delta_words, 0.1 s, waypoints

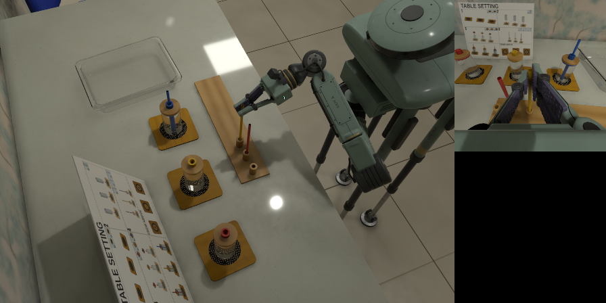R 59 984 754, -84 35 -42, -45 0 89, 6. Base. Camera 2236, 1 85 53, 100 -2 0

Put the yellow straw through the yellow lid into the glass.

R left 5 up 37 near 5 tipaway 0 close 6 B500501500
